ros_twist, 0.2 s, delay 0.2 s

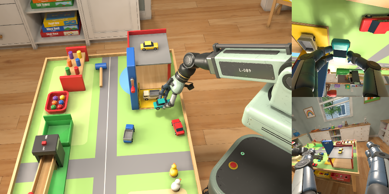R 609 -238 1045, 50 86 -12, 85 -52 -13, 126, tips 0 -75 146, 12 74 147, -12 74 147. L 514 246 704, 30 38 -88, -77 64 1, 33, tips 0 25 145, 12 -26 146, -12 -24 146. Camera -73 957 1681, 49 -50 -71, -74 -67 -4

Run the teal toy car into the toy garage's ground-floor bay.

right_twist: {linear: {x: 0.000, y: 0.000, z: 0.000}, angular: {x: 0.00, y: 0.00, z: 0.00}}
right_gripper: {position: 0.126}
right_thumb: {thumb_x: 0.000, thumb_y: 0.000, thumb_z: 0.000}
right_index: {index_x: 0.000, index_y: 0.000, index_z: 0.000}
right_middle: {middle_x: 0.000, middle_y: 0.000, middle_z: 0.000}
left_twist: {linear: {x: 0.002, y: -0.235, z: 0.023}, angular: {x: -0.01, y: -0.04, z: -0.03}}
left_gripper: {position: 0.019}
left_thumb: {thumb_x: 0.000, thumb_y: 0.000, thumb_z: 0.000}
left_index: {index_x: 0.000, index_y: 0.000, index_z: 0.000}
left_middle: {middle_x: 0.000, middle_y: 0.000, middle_z: 0.000}
